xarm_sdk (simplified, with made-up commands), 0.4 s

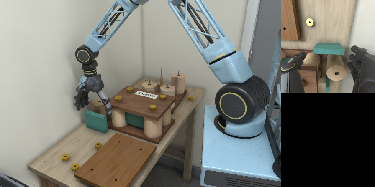R 687 -169 132, -1 0 -100, 96 -27 -1, 141, tips 0 -83 176, 30 81 178, 0 81 178, -30 81 178. Base. Camera 197 785 754, 23 -85 -47, -97 -25 -3
arm.set_servo_cartesian([687.0, -169.0, 132.4, -179.7, 0.2, 74.6])
arm.set_gripper_position(784)
arm.move_thumb(0.0, -83.3, 176.3)
arm.move_index(30.3, 80.8, 178.3)
arm.move_middle(0.0, 80.5, 178.4)
arm.move_ring(-30.3, 80.6, 178.4)
base.move(0.0, 0.0, 0.0)

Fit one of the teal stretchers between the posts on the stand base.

arm.set_servo_cartesian([687.3, -165.9, 96.0, -179.6, 0.2, 75.3])
arm.set_gripper_position(787)
